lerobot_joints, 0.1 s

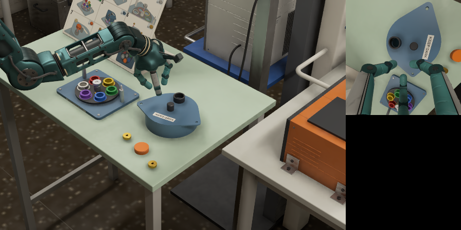R joints 7 19 86 15 -54 161, 607 -33 993, 23 2 -97, -96 -15 -23, 34, tips 0 -25 153, 22 12 152, -22 12 152. Torso joints 843. Base. Camera -87 -1269 1979, 41 68 -61, 86 -51 1
{"j1.pos": 6.7, "j2.pos": 19.5, "j3.pos": 85.6, "j4.pos": 14.5, "j5.pos": -53.8, "j6.pos": 161.1, "grip.pos": 23, "thumb_x.pos": 0.0, "thumb_y.pos": -25.4, "thumb_z.pos": 152.5, "index_x.pos": 21.6, "index_y.pos": 12.5, "index_z.pos": 152.4, "middle_x.pos": -21.6, "middle_y.pos": 12.5, "middle_z.pos": 152.0, "t1.pos": 843.2, "forward.pos": 0.0, "left.pos": 0.0, "turn_left.pos": 0.0}

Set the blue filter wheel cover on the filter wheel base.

{"j1.pos": 9.1, "j2.pos": 26.9, "j3.pos": 77.5, "j4.pos": 10.1, "j5.pos": -59.3, "j6.pos": 166.2, "grip.pos": 23, "thumb_x.pos": 0.0, "thumb_y.pos": -25.7, "thumb_z.pos": 152.6, "index_x.pos": 21.5, "index_y.pos": 12.7, "index_z.pos": 152.2, "middle_x.pos": -22.0, "middle_y.pos": 12.4, "middle_z.pos": 152.2, "t1.pos": 843.2, "forward.pos": 0.0, "left.pos": 0.0, "turn_left.pos": 0.0}
